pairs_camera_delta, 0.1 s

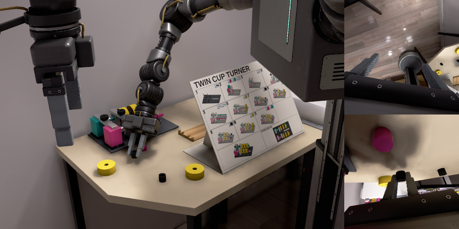R -123 125 1249, -23 94 -24, 94 15 -30, 21. L -147 4 551, 4 91 42, -12 -41 90, 110. Camera 668, -4 -91 -42

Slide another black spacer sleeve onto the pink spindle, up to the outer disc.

R: position x=+14 y=-34 z=-2 rotation rx=+3.5 ry=-14.9 rz=+6.0 grip=-21 | L: position x=+0 y=+0 z=+0 rotation rx=+0.0 ry=-0.1 rz=+0.0
